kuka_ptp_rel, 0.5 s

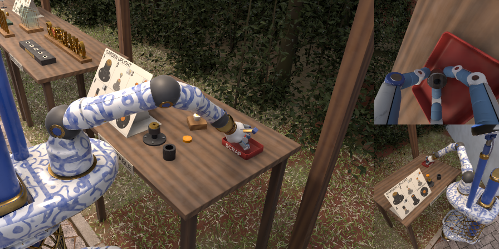R joints 47 64 39 85 -104 8 -117, 729 -199 31, 70 -1 -71, -71 1 -70, 29, tips 0 -21 146, 20 11 147, -21 12 146. Torso joints 568. Base. Camera -229 -918 838, 56 64 -53, 76 -64 3

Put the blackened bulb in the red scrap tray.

PTP_REL {A1 0.22, A2 0.27, A3 0.27, A4 -0.05, A5 -0.62, A6 0.14, A7 0.27}
GRIP(43.5)
SET_thumb({thumb_x 0.0, thumb_y -11.8, thumb_z 1.5})
SET_index({index_x 11.0, index_y 6.3, index_z 1.9})
SET_middle({middle_x -11.3, middle_y 6.6, middle_z 2.0})
